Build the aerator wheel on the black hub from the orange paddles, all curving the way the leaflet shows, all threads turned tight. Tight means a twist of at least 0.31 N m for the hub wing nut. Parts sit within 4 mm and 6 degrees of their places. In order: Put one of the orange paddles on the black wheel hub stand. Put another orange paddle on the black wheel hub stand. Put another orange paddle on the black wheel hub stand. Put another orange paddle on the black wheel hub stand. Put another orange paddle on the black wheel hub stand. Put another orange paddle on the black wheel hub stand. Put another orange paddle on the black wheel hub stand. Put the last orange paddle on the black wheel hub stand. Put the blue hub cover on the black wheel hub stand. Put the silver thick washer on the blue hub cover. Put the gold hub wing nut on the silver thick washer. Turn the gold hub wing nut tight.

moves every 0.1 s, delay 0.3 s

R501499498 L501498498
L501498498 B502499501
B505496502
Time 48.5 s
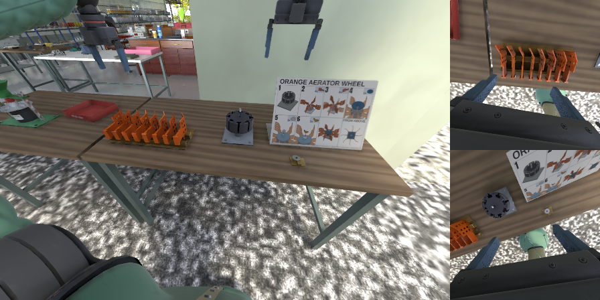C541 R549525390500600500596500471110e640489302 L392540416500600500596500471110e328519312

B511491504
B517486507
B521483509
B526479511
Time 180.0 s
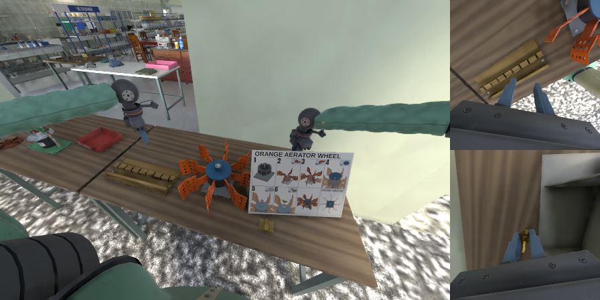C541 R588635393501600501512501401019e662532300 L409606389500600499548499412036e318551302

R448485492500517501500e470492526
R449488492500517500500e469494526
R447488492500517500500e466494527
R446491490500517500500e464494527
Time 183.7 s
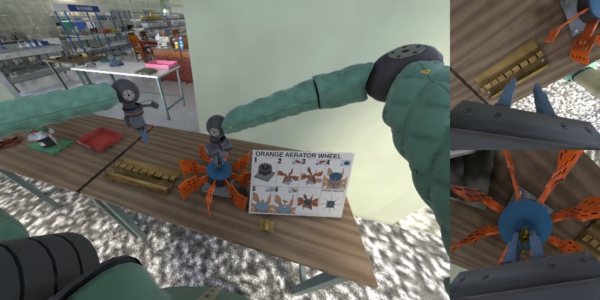C541 R493636377500600500410500457019e600523340 L410606389500600499548499412036e319551302

R500500499500551500500
R500500499500551500500
R500500499500551500500e485491501
R500500499500551500500
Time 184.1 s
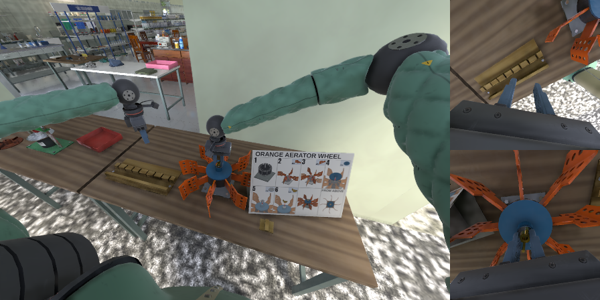C541 R493636377500600499403500525019e597519340 L410607389500600499548499412036e319551302

R500500499500544500500
R500500499500533500500
R501498499500520500500
R501496499
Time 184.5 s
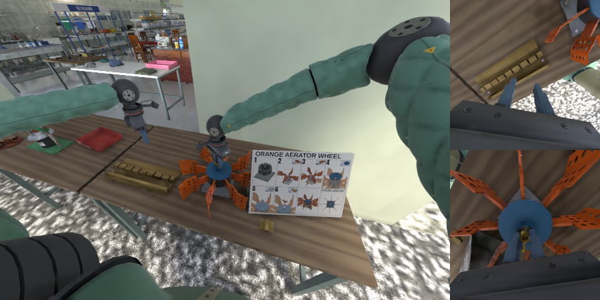C541 R493636377500600499445501584019e593512339 L410606389500600499548499412036e319551302

hold
hold
R500497499500500500535
R499497499
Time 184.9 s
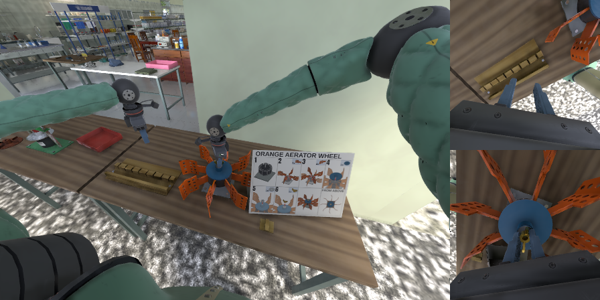C541 R493636377500600499474501596019e592510338 L410606389500600499548499412036e319551302

R494491500500497500500
R488485502500494500500
R483488506500490500500
R481495510500487500500
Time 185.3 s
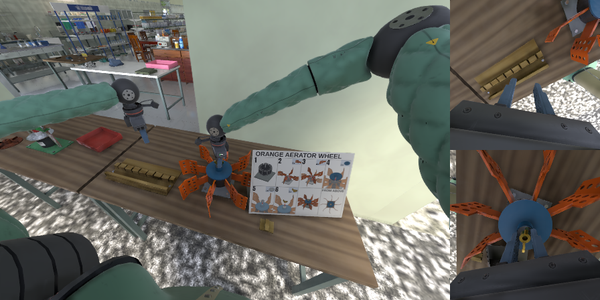C541 R493635377500600499473500596036e592510338 L410606389500600499548499412036e319551302

R485499514500485500500
R492499515501485500500
R499499515501486500500
R504499514500486500500
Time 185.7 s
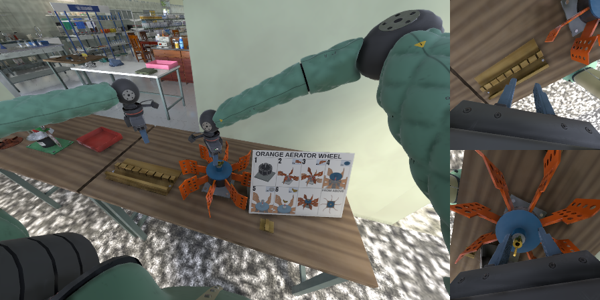C541 R486632381500600499458501591054e588511340 L410606389500600499548499412036e319551302

R510498509500485500500
R514499504501485501500
R516499497501485500500
R515499490500485500500
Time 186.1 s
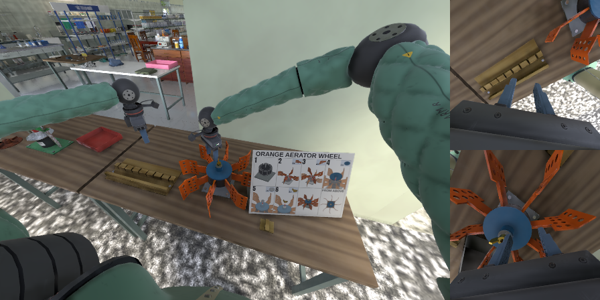C541 R485632387500600499440501580054e587515341 L411606389500600499548499412036e319551302

R512498484500485500500
R508498480500486500500
R500499476500486500500
R493499477500485500500
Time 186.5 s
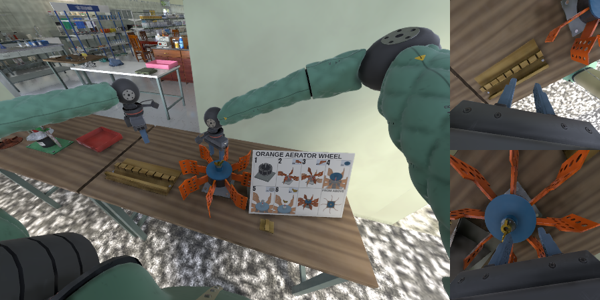C541 R491632386500600499424500565054e593517340 L411606389500600499548499412036e319551302

R487499480500485499500
R483499486500486499500
R481499493500486500500
R481499499500486501500
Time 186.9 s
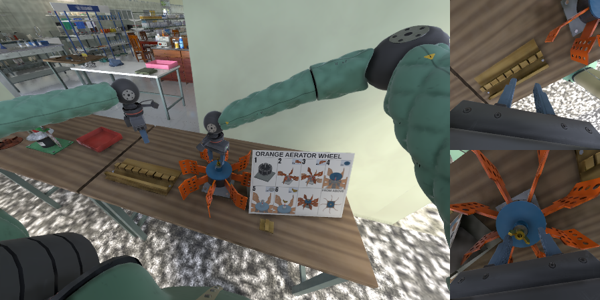C541 R490632377500600500412500547054e596516339 L410606389500600499548499412036e319551302

R485499505500485501500e483512507
R489499510500485500500
R497498513500486500500
R504498513500485500500
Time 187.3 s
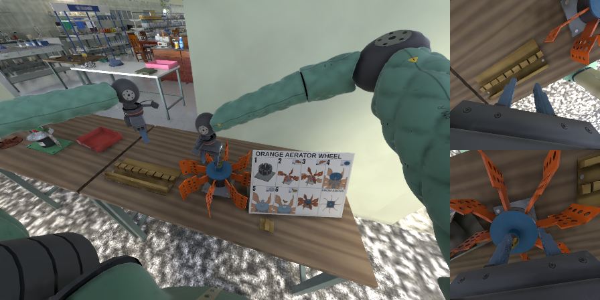C541 R483632375501600500405501530054e591518341 L410606389500600499548499412036e319551302

R512499510500486500500
R516499505500486501500
R519499498500485501500
R520499491501485500500
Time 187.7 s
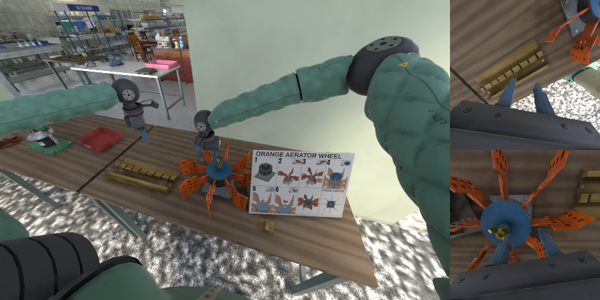C541 R481632380501600500400501508054e589521342 L411606389500600499548499412036e319551302

R516499485501486500500
R512498480500485500500
R506498477500485499500
R499499477500486499500
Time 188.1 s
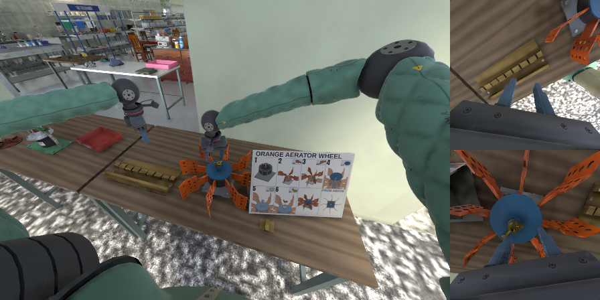C541 R489632379500600500401500484054e596522341 L411606389500600499548499412036e319551302

R493499479500486500500
R488499483500485500500
R485499490500485500500
R483499497499485500500
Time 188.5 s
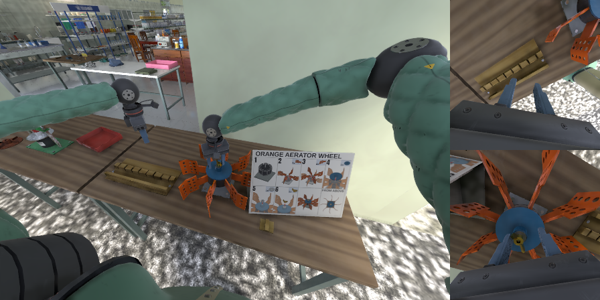C541 R490632371500600500407501463054e599521340 L410606389500600499548499412036e319551302

R486498504499486500500e484510507
R491499509500486500500e487510506
R498499513500485501500e494511504
R505499514500485501500
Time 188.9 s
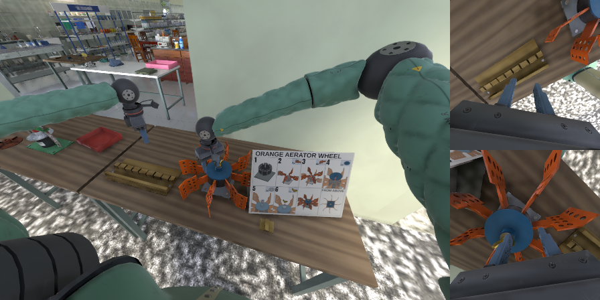C541 R484632368501600500417500444054e596523341 L410606389500600499548499412036e319551302

R512498512501485500500
R517498508501485500500
R521499503500486500500
R523499496500486500500
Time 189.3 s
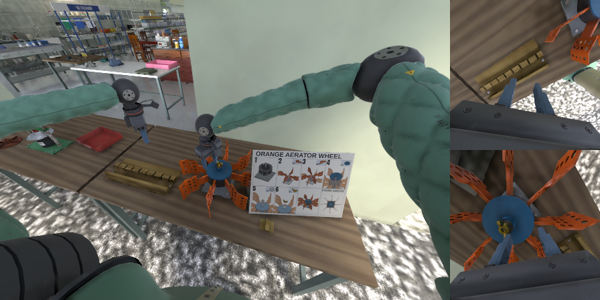C541 R484633374500600499431500428054e595525342 L411606389500600499548499412036e319551302

R521499489500485500500
R518498484501485500500
R511499480500486500500
R504499479500486500500
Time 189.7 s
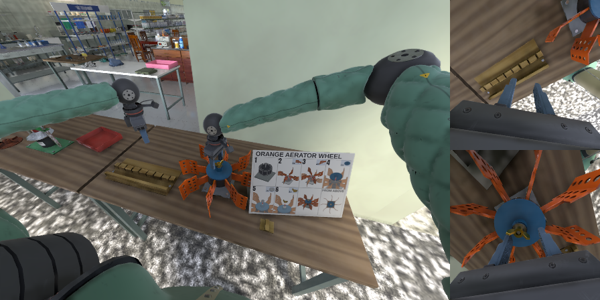C541 R492633374500600500448500414054e602526340 L411606389500600499548499412036e319551302

R496499481500486500500
R491499484500486500500
R487499490500485500500e486504506
R486499497500485500500
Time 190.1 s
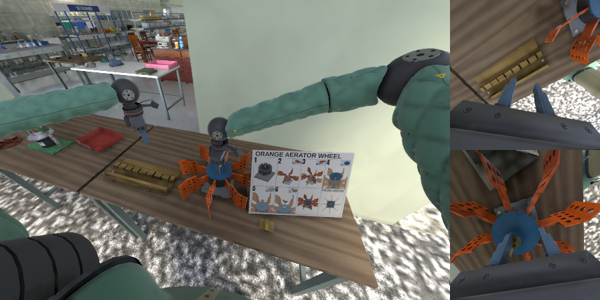C541 R495633368500600500465500406054e607525338 L410606389500600499548499412036e319551302

R487498504500485500500
R491498510500485500500
R497499515500485500500
R504499517500486500500
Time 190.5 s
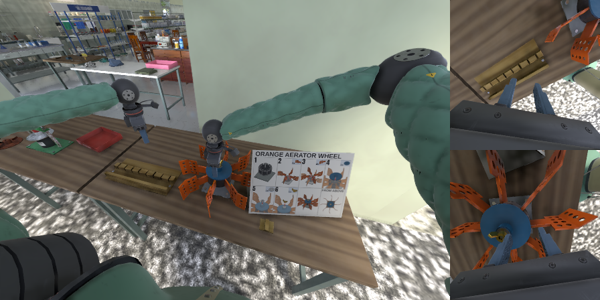C541 R491633364500600500486501401054e603525339 L410606389500600499548499412036e319551302

R511499517500486500500
R516499515500486500500
R512499507500491500500
R506499502501497500500
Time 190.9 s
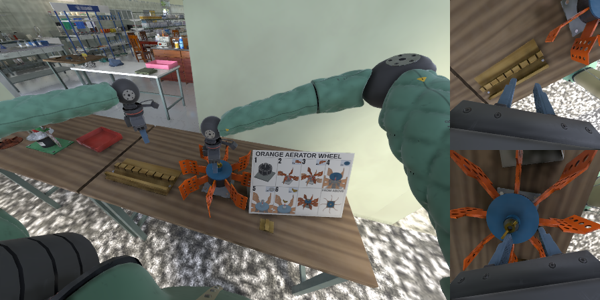C541 R490633371500600500510500401054e602528341 L410606389500600499548499412036e319551302

hold
R500498499
R502498499500499500500
R510498499500494500500
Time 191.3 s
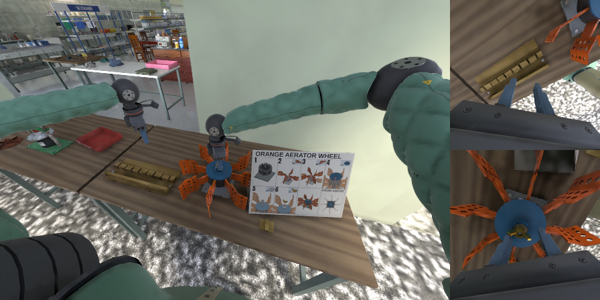C541 R493633374500600500521500402054e605529340 L410606389500600499548499412036e319551302

R519499498500489500500
R522499494500486500500
R520499489500486500500e514502495
R513499485500485500500e508501497
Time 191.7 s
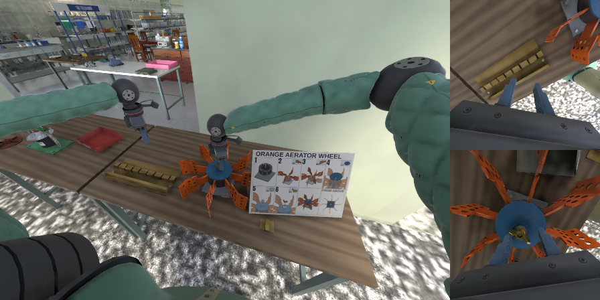C541 R496633374500600500527500404054e607529339 L410606389500600499548499412036e319551302

R506499483500485500500e504502499
R498499483500485500500
R493499485500485500500
R488499491500485500500
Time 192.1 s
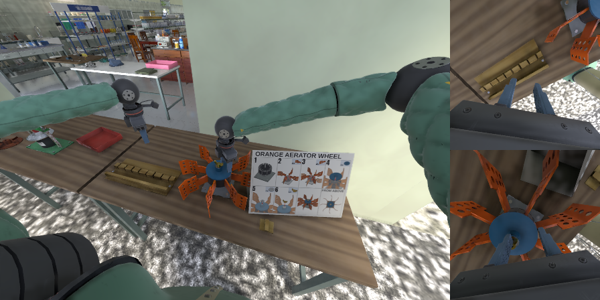C541 R502633370500600500547500412054e613529336 L410606389500600499548499412036e319551302

R486498498500486500500
R486498505500486500500
R488499512500485500500
R493499517500485500500
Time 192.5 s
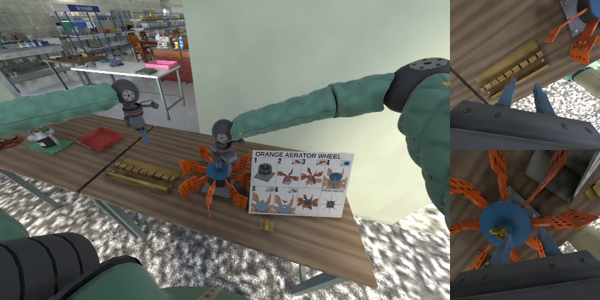C541 R499634366500600501565500424054e612529337 L410607389500600499548499412036e319551302

R498499520500485500500
R506499520500485501500
R513499518500485501500
R519499513501486500500e507505498
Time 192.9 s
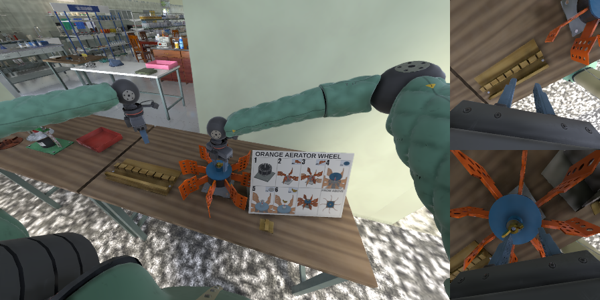C541 R495634372501600500580500439054e608531339 L410607389500600499548499412036e319551302

R521499507501486500500e508503497
R520498500500486500500e511504496
R518498494500486500500e511504496
R513499488500485500500
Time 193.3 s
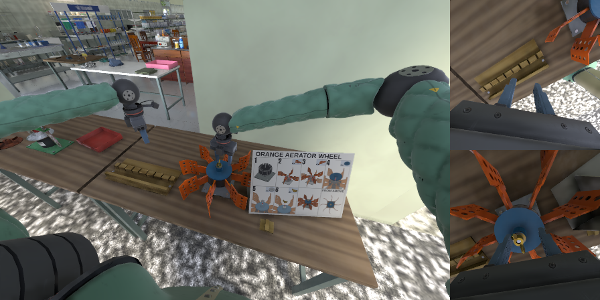C541 R500634379500600500591500458054e611533338 L410607389500600499548499412036e319551302

R507499485500485500500
R499499484500486500500
R492499486500486500500
R486499491500485500500
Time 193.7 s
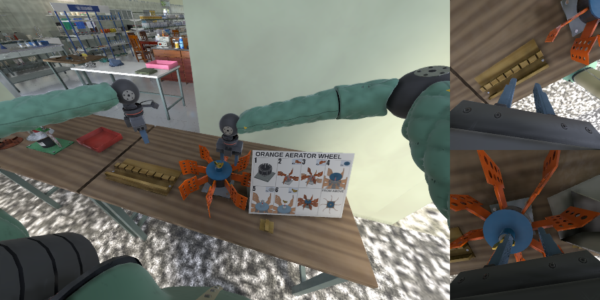C541 R506634376499600500598501479054e617533335 L410607389500600499548499412036e319551302

R483499497500485500500
R482498505500485500500
R483498510500485500500
R488499516500486500500
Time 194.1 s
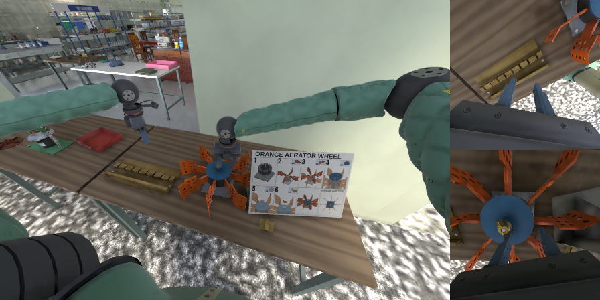C541 R502634372500600500600500500054e616534336 L410607389500600499548499412036e319551302

R493499519500486500500
R498499517500488500500e489506505
R502499511501492501500
R499498499501496501500
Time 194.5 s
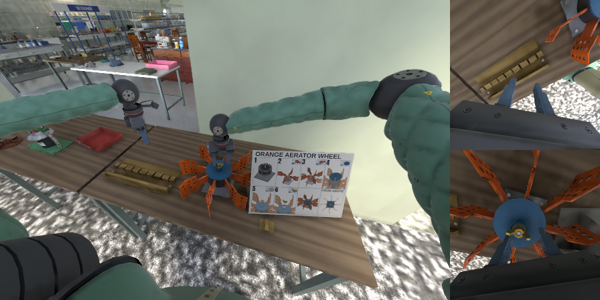C541 R496634378500600500598500521054e610535339 L410607389500600499548499412036e319551302

R495499489
R494502486
R495506488
R498506493
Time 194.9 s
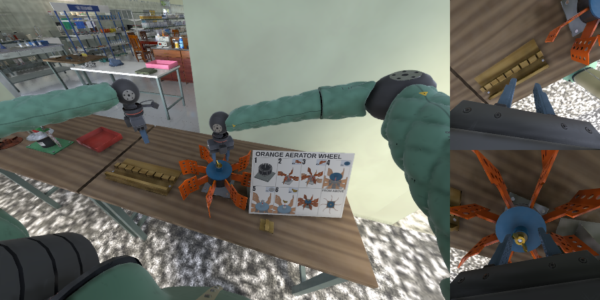C541 R495634380499600500595501532054e608536339 L410607389500600499548499412036e319551302

R500505497
hold
hold
hold
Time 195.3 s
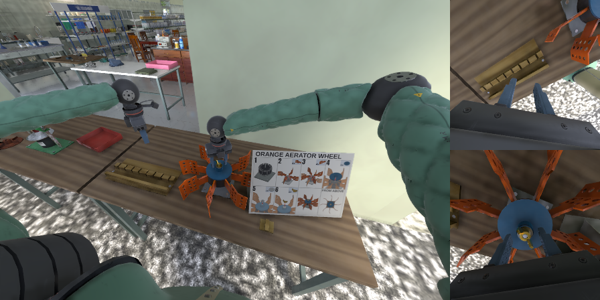C541 R493637377499600500595500531054e607537340 L410607389500600499548499412036e319551302

hold
R500498499500500500460
R500499499500500500460
R500499499500500500460
R501499499500500500460
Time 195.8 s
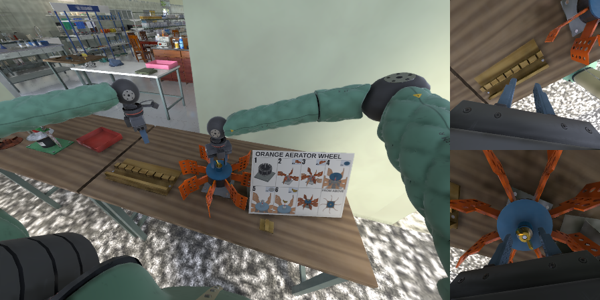C541 R493637377499600500595501531054e607538340 L410607389500600499548499412036e319551302

R501498499500500500470
hold
hold
hold
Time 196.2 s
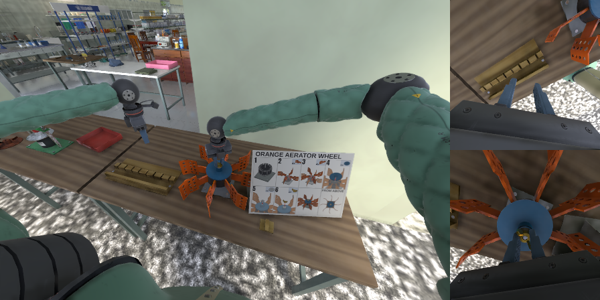C541 R493637377500600500595500531019e607538340 L410607389500600499548499412036e319551302

R501498498500505500500
R501498498500515500500
R501498498500526500500
R501498498500535500500e494499502
R500498498500539500500
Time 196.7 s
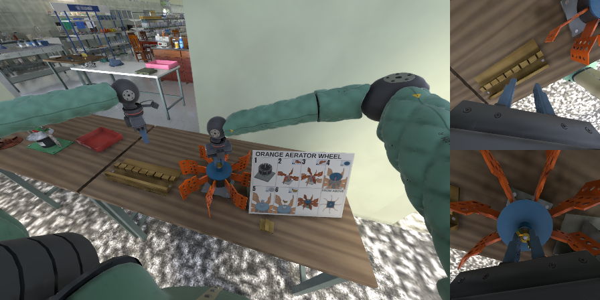C541 R493637377500600500596500526019e607538340 L410607389500600499548499412036e319551302

R500498498500540500500
R500498498500541500500
R500498498500541500500e491500503
R500498498500542500500
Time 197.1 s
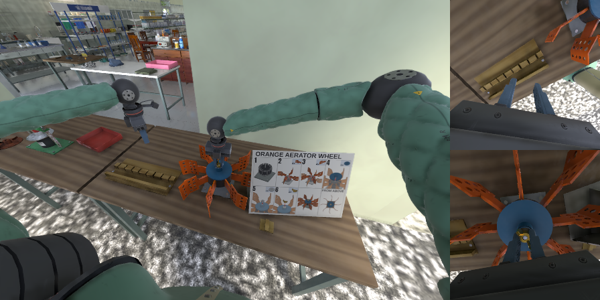C541 R493637377500600500597500475019e606536340 L410606389500600499548499412036e319551302

R500498498500541500500
R500498498500538500500
R500498499500532500500
R500498499500524500500e494499502
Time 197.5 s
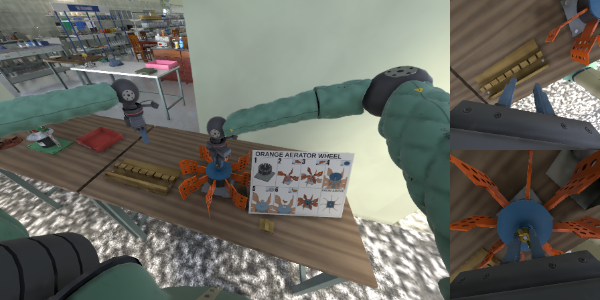C541 R493637377500600500566500425019e605534340 L410606389500600499548499412036e319551302

R501498499500512500500
hold
R501498499500503500500
hold
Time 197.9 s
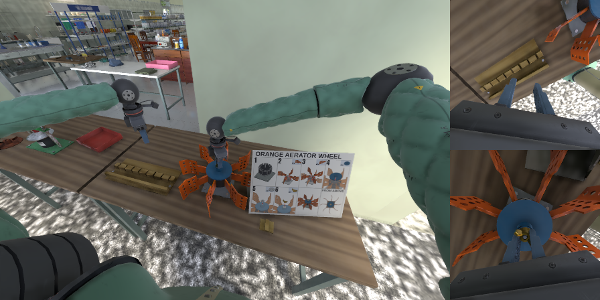C541 R493637377500600500534500406020e604533340 L410606389500600499548499412036e319551302

hold
R501498499500518500500
R501498499500531500500
R501498499500525500500
hold
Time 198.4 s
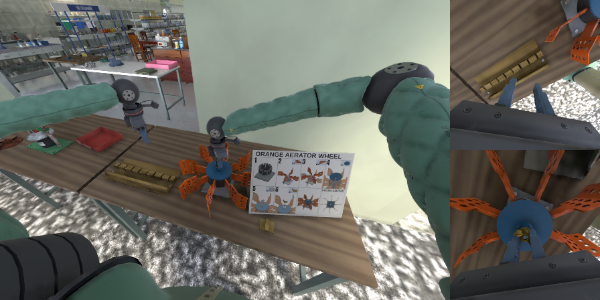C541 R493637377500600500531500405020e604532340 L410606389500600499548499412036e319551302

hold
R500498499500505500500
hold
hold
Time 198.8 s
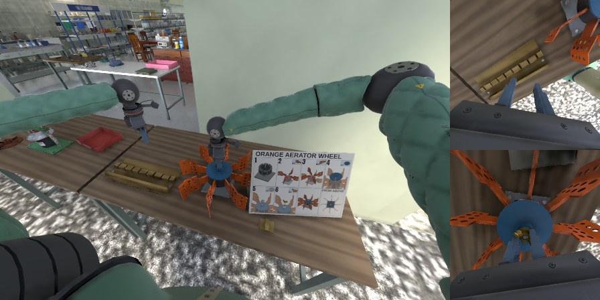C541 R493637377500600500508500400020e604532340 L410606389500600499548499412036e319551302

R501498499500504500530
hold
hold
hold
hold
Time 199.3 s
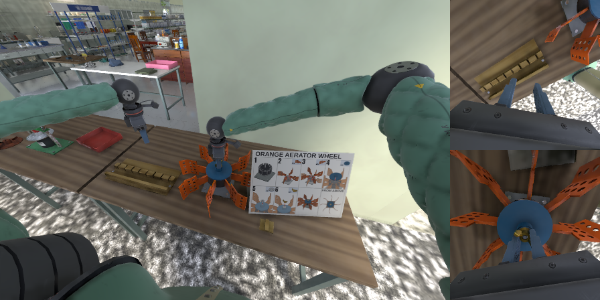C541 R493637377500600500507500400020e604532340 L410606389500600499548499412036e319551302

R500494499
R500487498
R501475497
R502465495
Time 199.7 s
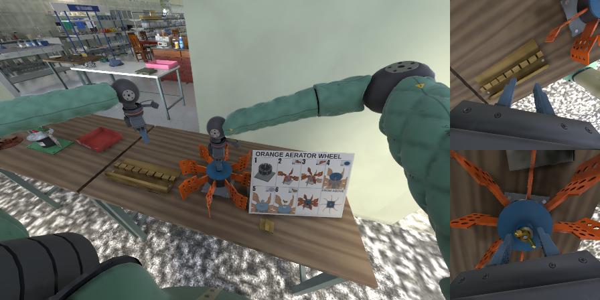C541 R493637377500600500504500400050e604532340 L410606389500600499548499412036e319551302

R503457490e503478494
R504455484e505475492
R506460480
R507469478
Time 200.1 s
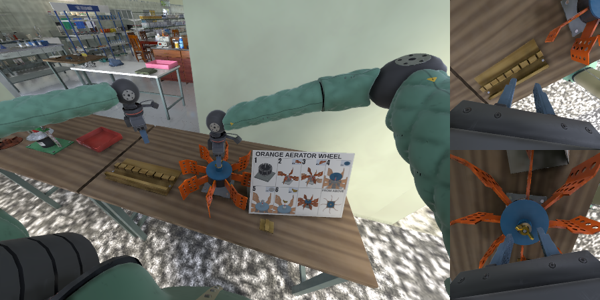C541 R494628376500600500504500400050e606527339 L410607389500600499548499412036e319551302

R506481481
R504489487
R502495493
hold
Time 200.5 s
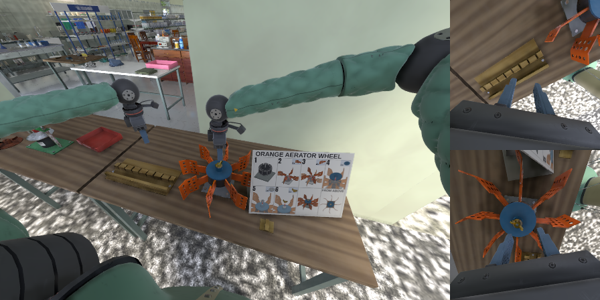C541 R495613370500600500504500400050e611516334 L410606389500600499548499412036e319551302

hold
hold
R501499498
hold
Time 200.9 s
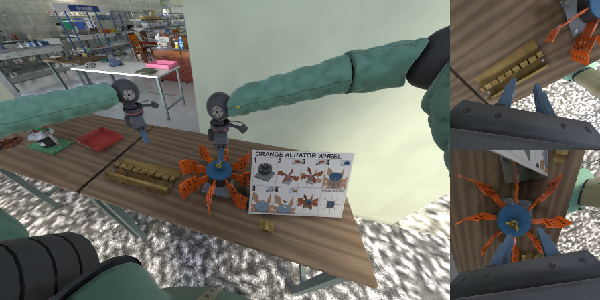C541 R496609366500600500504500400050e612514333 L410606389500600499548499412036e319551302

R501499498
R501499498
hold
hold
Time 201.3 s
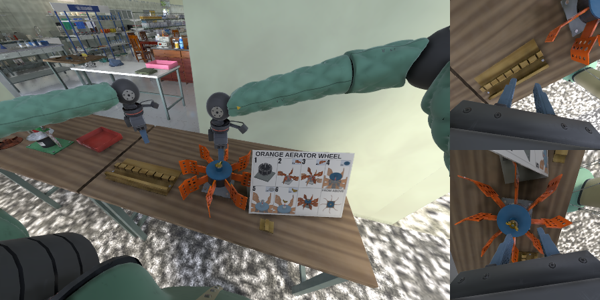C541 R496610366500600500504500400050e612514333 L410606389500600499548499412036e319551302

hold
hold
hold
hold
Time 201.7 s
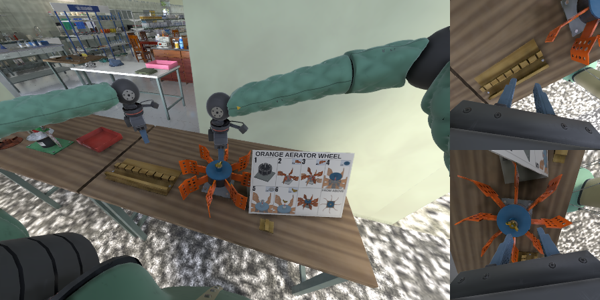C541 R496610366500600500504500400050e612514333 L410606389500600499548499412036e319551302

done
